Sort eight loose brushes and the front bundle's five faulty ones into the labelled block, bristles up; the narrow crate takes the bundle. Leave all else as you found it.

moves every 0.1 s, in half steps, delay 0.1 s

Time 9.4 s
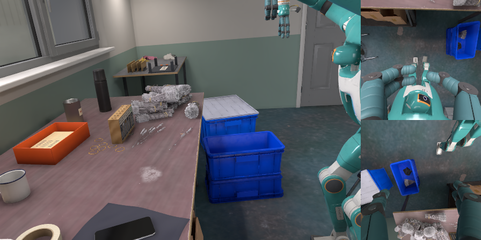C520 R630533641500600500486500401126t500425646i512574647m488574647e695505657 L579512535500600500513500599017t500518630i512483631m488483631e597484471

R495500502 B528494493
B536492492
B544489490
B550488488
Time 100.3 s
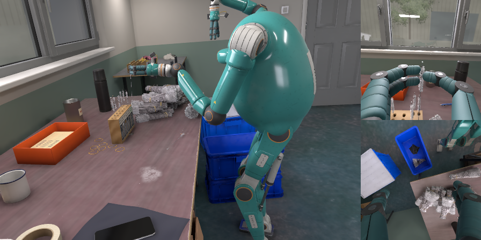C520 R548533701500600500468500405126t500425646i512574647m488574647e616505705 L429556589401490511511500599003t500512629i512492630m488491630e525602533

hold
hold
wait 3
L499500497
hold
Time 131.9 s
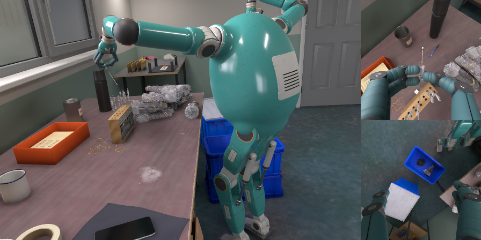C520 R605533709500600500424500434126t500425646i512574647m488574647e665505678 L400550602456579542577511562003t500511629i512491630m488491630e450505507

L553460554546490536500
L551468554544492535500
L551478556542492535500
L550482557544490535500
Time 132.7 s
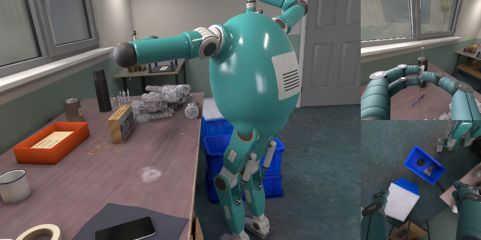C520 R605533709500600500424500434126t500425646i512574647m488574647e665505678 L420539626422509562563503578003t500511629i512491630m488491630e442539519

L523500529527490524500e515630558
L514502519517494516500e519586538
L507502509508498508500e511544520
hold
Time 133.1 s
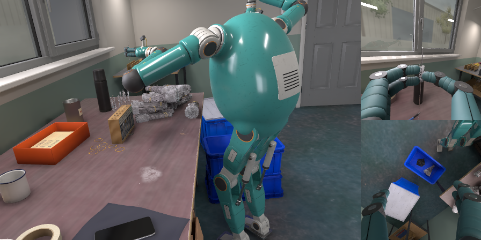C520 R605533709500600500424500434126t500425646i512574647m488574647e665505678 L424538630420490559559500581003t500511629i512491630m488491630e444559528

L500502500501500503500
L500498500
hold
hold
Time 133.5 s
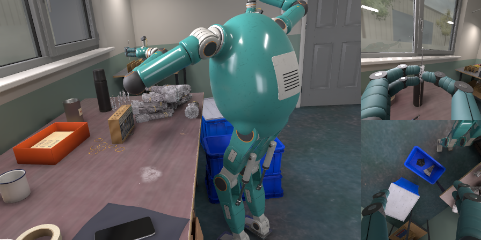C520 R605533709500600500424500434126t500425646i512574647m488574647e665505678 L424538630420489559559500581003t500511629i512491630m488491630e445560528

B499500504
B497500515
B494500530
B491499544
B488499555
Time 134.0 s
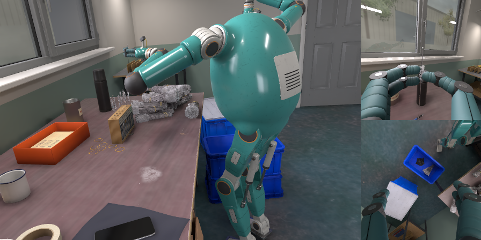C520 R598533710500600500429500430126t500425646i512574647m488574647e659505684 L422538620416489553554500584003t500511629i512491630m488491630e451560517

B486498564
B485498570
B484498573
B485499572
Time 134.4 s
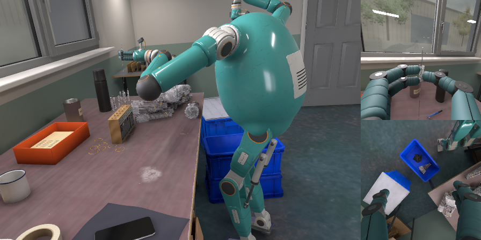C520 R577533709500600500444500417126t500425646i512574647m488574647e640505696 L422538587407489536536500593003t500511629i512491630m488491630e471560490

B486499568
B487499560
B489499550
L499500502500498500500 B492499537
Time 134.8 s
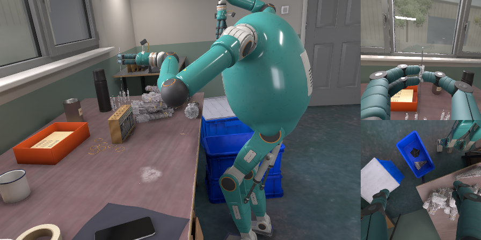C520 R556533704501600500461500408126t500425646i512574647m488574647e622505703 L427538554402489518518500598003t500511629i512491630m488491630e493560469

B495499523
B498500510
L500500500
hold
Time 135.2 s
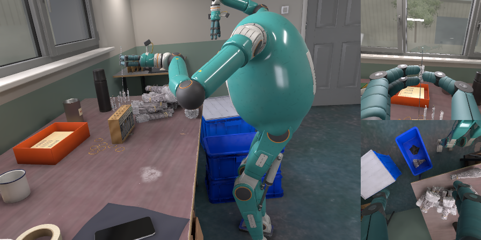C520 R550533702500600500466500406126t500425646i512574647m488574647e618505704 L430538544401489511511500599003t500511629i512491630m488491630e499560466

hold
hold
L500514500e512522503
L496534498e524546505
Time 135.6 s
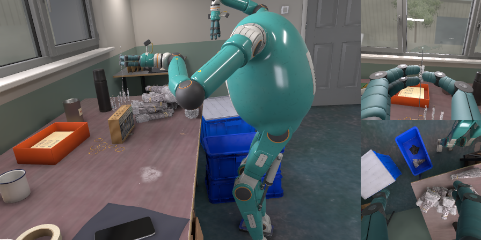C520 R550533702500600500466500406126t500425646i512574647m488574647e618505704 L430538544401489511511500599003t500511629i512491630m488491630e500562466

L494558498e539568510
L493576497e553582513
L486580497e561584521
L479576498e557574525
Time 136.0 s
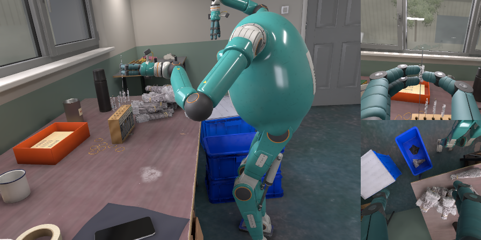C520 R550533702500600500466500406126t500425646i512574647m488574647e618506704 L429552544401490511511500599003t500511629i512491630m488491630e510578469

L474552500e540556529
L471532503e523538529
L480516502e508518518
Le501504507
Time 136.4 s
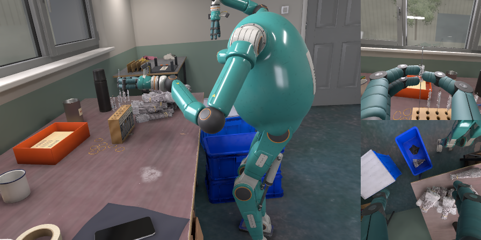C520 R550533702500600500466500406126t500425646i512574647m488574647e618505704 L423562544401489511511500599003t500511629i512491630m488491630e516587475

hold
hold
hold
L482502501e500510515
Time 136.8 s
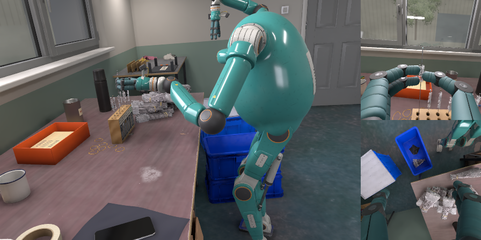C520 R550533702500600500466500406126t500425646i512574647m488574647e618505704 L423562544401489511511500599003t500511629i512491630m488491630e516587475

L464504503499498502500e500520530
L464506503e501522533
L476508501501500503500e505518524
L487512499501500503500e510516517
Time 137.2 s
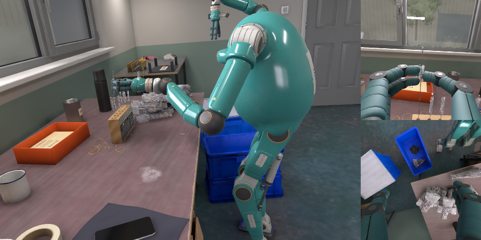C520 R550533702500600500466500406126t500425646i512574647m488574647e618505704 L417563544401488510510500599003t500511629i512491630m488491630e516591481

L494514500e513516516
L498514499t500495498i500505498m500505498e515516515
L498516499e515516515
Le509510510
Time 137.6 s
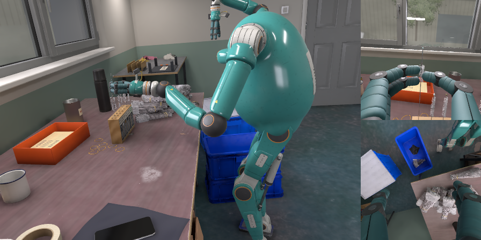C520 R550533702500600500466500406126t500425646i512574647m488574647e618505704 L416566544401487510510500599003t500511629i512491630m488491630e519594484

L500502500
hold
hold
L497516501499500497500e512512513
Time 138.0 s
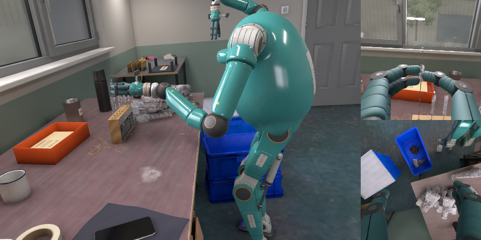C520 R550533702500600500466500406126t500425646i512574647m488574647e618505704 L416566544401487510510500599003t500511630i512491630m488491630e520595484

L496532500e526524526
L496542500499500497500e534530533
L494544500501500498500e533528535
L494546500500500496500e532526537
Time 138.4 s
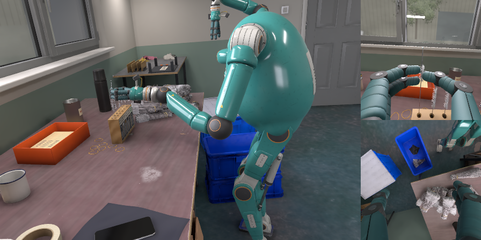C520 R550533702500600500466500406126t500425646i512574647m488574647e618505704 L415574544401489510510500599003t500511630i512491630m488491630e526600491

L494546500e533524540
L495550502500500496500e533522542
L495552502500500496500e532520543
L496552500500500496500t500493496i500505497m500506497e530518543
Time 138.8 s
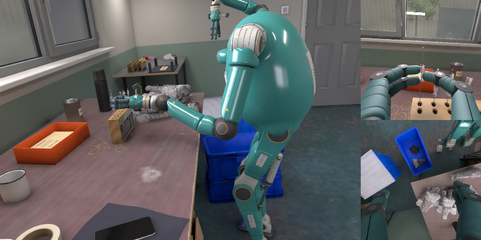C520 R550533702500600500466500406126t500425646i512574647m488574647e618505704 L413585545401492510510500599003t500511630i512491631m488491630e533605500

L498542499500500496500e526514541
L498530499
L500522500t500495497i500504498m500505497
L503512499t500498499i500501499m500502499
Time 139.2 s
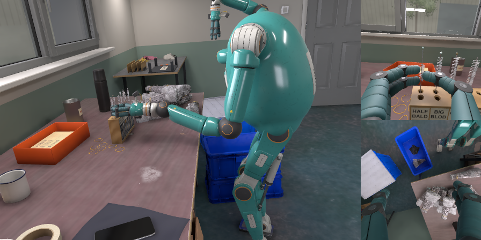C520 R550533702500600500466500406126t500425646i512574647m488574647e618505704 L413592545401494510511500599003t500511630i512491631m488491631e537607507

L504504500t500501500i500499500m500499500
Lt500502500i500498500m500498500
Lt500504500i500496500m500496500
Lt500506500i500493500m500493500
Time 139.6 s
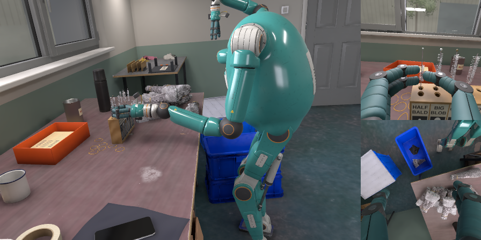C520 R550533702500600500466500406126t500425646i512574647m488574647e618505704 L413593544401494510510500599007t500513630i512489631m488489631e537608507

hold
Lt500503499
hold
hold
L512498498
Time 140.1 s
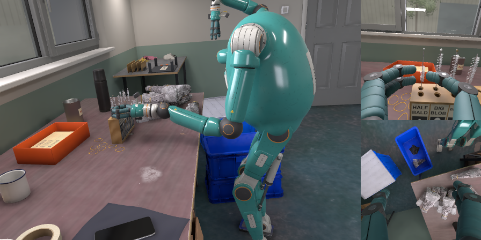C520 R550533702500600500466500406126t500425646i512574647m488574647e618505704 L413592544401494510510500599017t500518629i512483631m488484631e537607507

L532496496
L546494499
L550490504499502497500
L546486508492508492500
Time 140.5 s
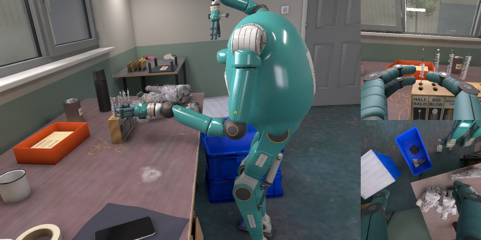C520 R550533702500600500466500406126t500425646i512574647m488574647e618505704 L420591544401495511511500599017t500518629i512483631m488483631e544608504

L543484518485518483500
L542482528480528475500
L547480539474536468500
L552476547471540464500
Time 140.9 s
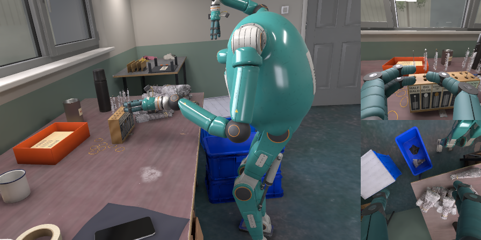C520 R550533702500600500466500406126t500425646i512574647m488574647e618505704 L430588549404511526527509596017t500518629i512483631m488483631e535599481

L553478550471540464500e396408421
L552480552471540464500e393404445
L551484549470540464500
L548486546470542464500
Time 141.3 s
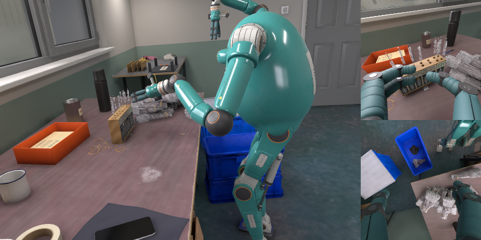C520 R550533702500600500466500406126t500425646i512574647m488574647e618505704 L442585560422542545556517581017t500518629i512483631m488483631e514580468

L544490544470544464500
L541494543466548462500
L540500545463554459500
L539504546462558456500
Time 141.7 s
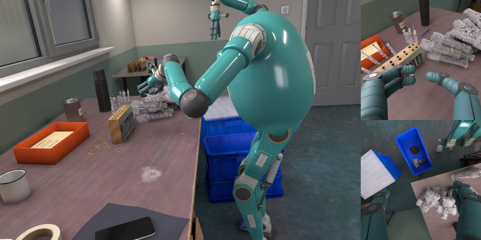C520 R550533702500600500466500406126t500425646i512574647m488574647e618505704 L452584570455572552584515552017t500518629i512483631m488483631e495562472

L543508548462560456500
L546510547461562458500
L546512547459562457500
L543514544464562466500
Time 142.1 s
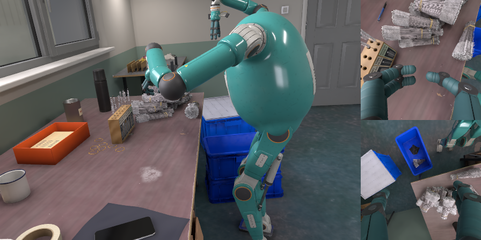C520 R550533702500600500466500406126t500425646i512574647m488574647e618505704 L463587579503593537599494509017t500518629i512483631m488483631e479554493

L542514541473568476500
L541516536483576489500e477476588
L538516533493580497500e484470571
L535516530497582501500e487466562
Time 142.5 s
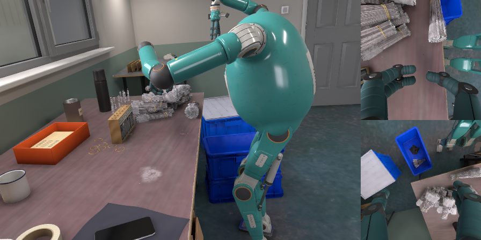C520 R550533702500600500466500406126t500425646i512574647m488574647e618505704 L472590587530595510589477460017t500518629i512483631m488483631e474549513

L535516530500582500500e490464561
L538516529500582500500e494468562
L538516529500582500500e497470564
L540518529502584501500e501472565
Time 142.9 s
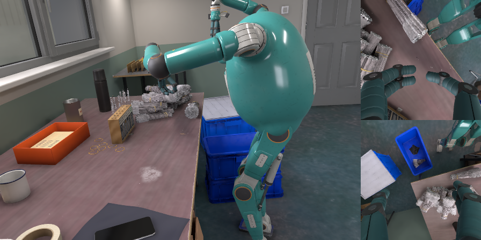C520 R550533702500600500466500406126t500425646i512574647m488574647e618505704 L480593592530595490549476416017t500518629i512483631m488483631e472542526

L540518529502584501500e504470564
L539518527499582502500e508472564
L539518525499582502500e513486562
L539518525500584500500e516496556
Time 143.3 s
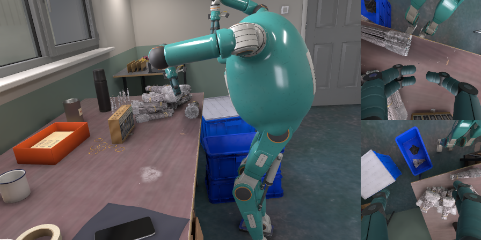C520 R550533702500600500466500406126t500425646i512574647m488574647e618505704 L488597598519595475491476403017t500518629i512483631m488483631e474537540

L539520525500584500500e516486554
L538520524500582500500e515476552
L538518522500582500500e518482546
L539520520500582500500e518496540
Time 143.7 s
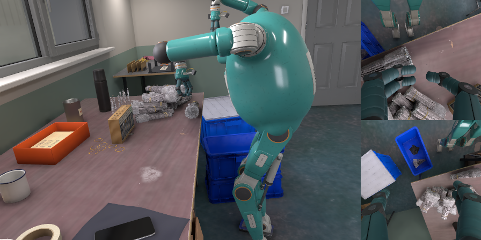C520 R550533702500600500466500406126t500425646i512574647m488574647e618505704 L495601603501595468436476427017t500518629i512483631m488483631e477534552

L539520520502582501500e518498535
L537520520500580500500
L535518519500574500500
L530516517500564500500
